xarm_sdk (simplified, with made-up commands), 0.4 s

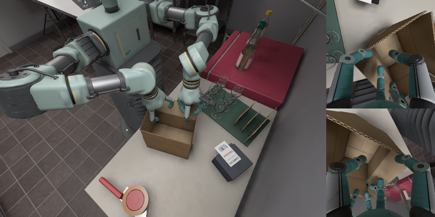R 413 -187 209, 2 21 -98, -34 92 19, 75, tips 0 -45 146, 39 23 147, -39 23 146. L 530 -132 208, 14 -17 -98, 33 -92 21, 44, tips 0 30 146, 26 -15 147, -26 -15 147. Base. Camera 667 -441 754, -37 41 -83, 80 60 -6
right.set_servo_cartesian([413.3, -186.8, 208.5, 168.9, 5.0, -160.5])
right.set_gripper_position(447)
right.move_thumb(0.0, -45.3, 146.4)
right.move_index(39.4, 22.7, 146.7)
right.move_middle(-39.3, 22.7, 146.4)
left.set_servo_cartesian([529.8, -131.9, 208.3, 168.1, -4.2, 20.4])
left.set_gripper_position(266)
left.move_thumb(0.0, 30.0, 146.3)
left.move_index(26.2, -15.2, 146.6)
left.move_middle(-26.3, -15.3, 146.7)
base.move(0.0, 0.0, 0.0)

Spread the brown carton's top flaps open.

right.set_servo_cartesian([379.3, -201.5, 178.6, 168.9, 5.0, -160.5])
right.set_gripper_position(449)
right.move_thumb(0.0, -45.2, 146.3)
right.move_index(39.4, 22.4, 146.9)
right.move_middle(-39.5, 22.9, 146.4)
left.set_servo_cartesian([564.5, -118.1, 177.1, 167.9, -4.5, 20.6])
left.set_gripper_position(268)
left.move_thumb(0.0, 29.8, 146.5)
left.move_index(26.5, -15.2, 146.3)
left.move_middle(-25.8, -14.7, 146.5)
base.move(-0.1, -0.1, 0.0)
